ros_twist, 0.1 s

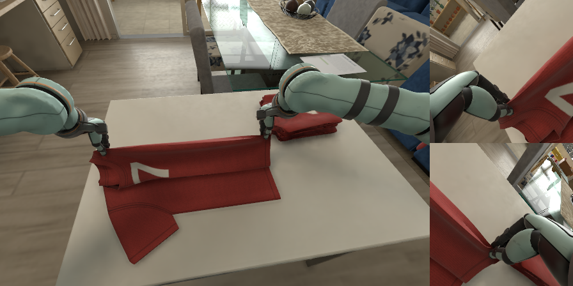R 541 -216 100, -19 -1 -98, 98 1 -19, 0, tips 13 28 105, 18 41 105, 3 41 105. L 532 217 99, -20 0 -98, -98 -1 20, 0, tips 12 -29 105, 18 -40 105, 3 -42 106. Base. Head -8 38. Camera 190 -12 505, 63 -11 -77, -14 -99 3

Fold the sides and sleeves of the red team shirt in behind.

right_twist: {linear: {x: 0.068, y: 0.001, z: -0.052}, angular: {x: -0.02, y: 0.13, z: 0.00}}
right_gripper: {position: 0.000}
right_thumb: {thumb_x: 0.000, thumb_y: 0.000, thumb_z: 0.000}
right_index: {index_x: 0.000, index_y: 0.000, index_z: 0.000}
right_middle: {middle_x: 0.000, middle_y: 0.000, middle_z: 0.000}
left_twist: {linear: {x: 0.065, y: 0.000, z: -0.052}, angular: {x: 0.00, y: 0.22, z: 0.00}}
left_gripper: {position: 0.000}
left_thumb: {thumb_x: 0.000, thumb_y: 0.000, thumb_z: 0.000}
left_index: {index_x: 0.000, index_y: 0.000, index_z: 0.000}
left_middle: {middle_x: 0.000, middle_y: 0.000, middle_z: 0.000}
cmd_vel: {linear: {x: 0.000, y: 0.000}, angular: {z: 0.00}}
head: {pan: 0.00, tilt: 0.00}
